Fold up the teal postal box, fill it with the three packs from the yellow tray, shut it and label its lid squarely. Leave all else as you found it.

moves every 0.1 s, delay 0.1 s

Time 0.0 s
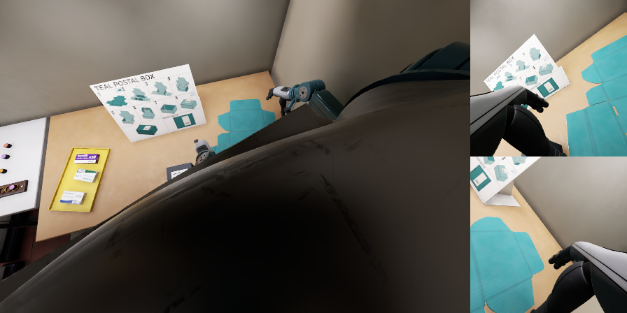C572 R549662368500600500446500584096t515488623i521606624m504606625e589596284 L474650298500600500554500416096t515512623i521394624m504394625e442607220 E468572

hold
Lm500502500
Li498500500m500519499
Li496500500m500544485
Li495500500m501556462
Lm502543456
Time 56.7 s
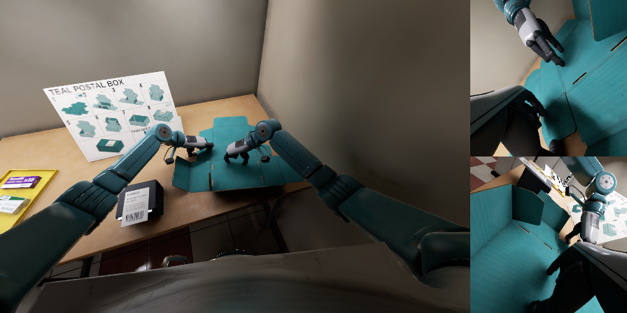C554 R501641344500600502401500514033t516513624i515579625m506543574e569595288 L462645360504598520407511465029t516484607i516424607m506456574e418588278 E494554

L505496502
L506493502t501497498
Ri501501501 L506490502
L507489502t501496497
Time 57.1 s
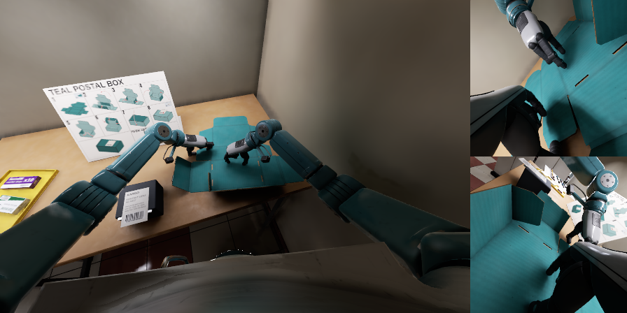C554 R502641344500600502401500514033t516513624i515579625m506543574e569595288 L462642360504598520407511465029t515484608i516424607m506456574e418587278 E494554

L508488502
L510487502t501495497
Ri501502501 L511487502
L510490502
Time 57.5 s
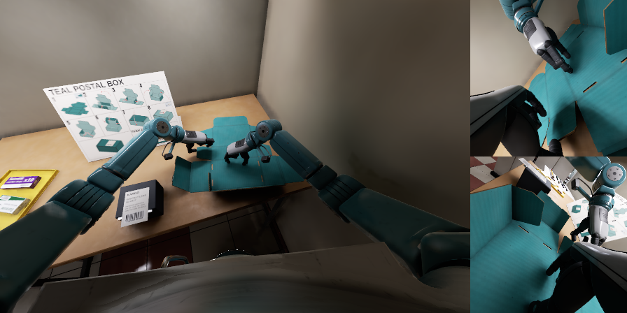C554 R502641344499600502401499514033t516513624i515579626m506543574e569595288 L464636361504598521407511465027t516482606i516424607m506456574e416586279 E494554

Ri501502500
Rt503505501
Ri501502500
Lt501499499
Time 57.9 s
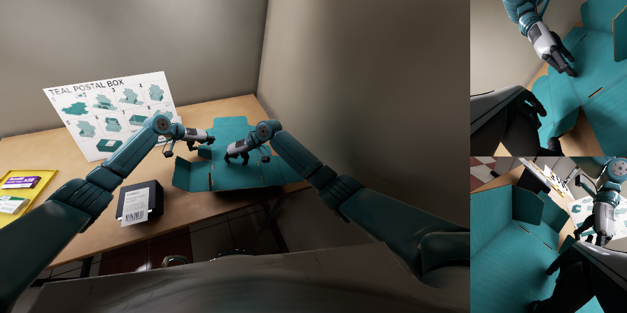C554 R502641344500600502401500514033t515514625i515580625m506543574e569595288 L465635361504598521407511465026t516481606i516424607m506456574e416586279 E494554

L507500501
L512496501500499499500t500500499
Rt503504500 L518493501t501500500
L523492502t501501500
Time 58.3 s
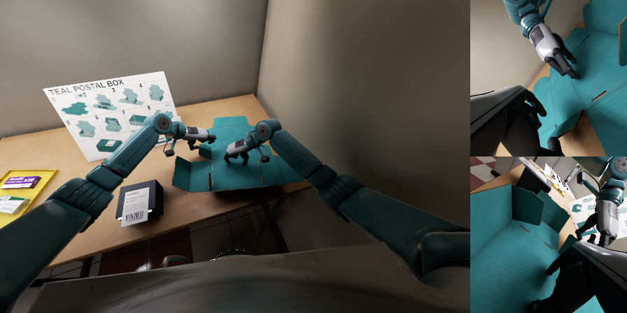C554 R502641344501600502401500514033t515514625i515580625m506543574e569595288 L468632361505598521407512464026t516481606i516424607m506456574e417586279 E494554

Ri501502500 L526495503t501501500
L528499503
Rt503503500 L527505503t501502500
L525511503t501503501
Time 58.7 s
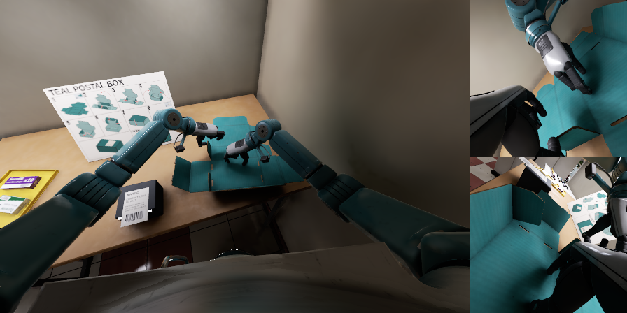C554 R501641344501600502401501514033t515515625i515581625m506543574e569595288 L478628362505598521407512465025t516480605i516424607m506456574e422585283 E494554

L523517502
Ri502501501 L520523502t501504501
Rt503502499 L518524503500500499500t501505501
L519519503
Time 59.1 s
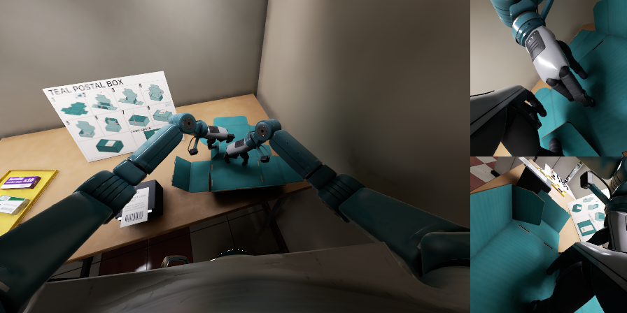C554 R501641344500600502401500514033t516514624i515580625m506543574e569595288 L488636363505598520407512464029t517484607i516424607m506456574e430586284 E494554

Rt502502500 L516519502
L511518502
L506513502t500500499
L503507502t500499499
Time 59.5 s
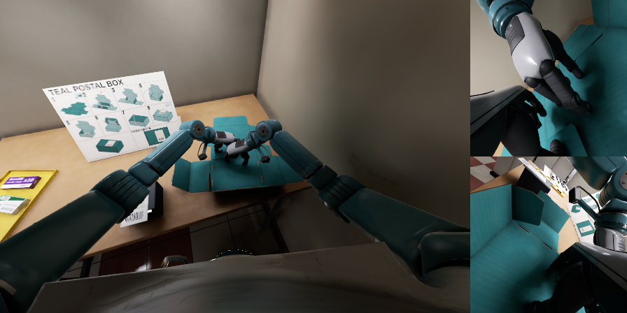C554 R501641344500600502401499514033t516513624i515580625m506543574e569595287 L493642363505598521407513465030t517484607i516424607m506456574e436586284 E494554

L498498502
L492489501t499499499
Ri501502502 L484482500
Rt502502501 L477481499
